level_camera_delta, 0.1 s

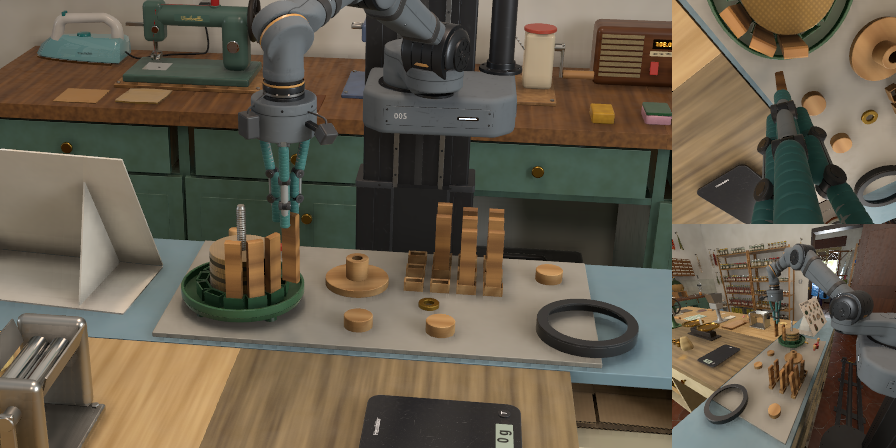R -75 691 1635, 0 100 1, -2 -1 100, 14. Camera 894, 0 40 92, 100 -1 0

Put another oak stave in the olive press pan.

R450498484498509501494
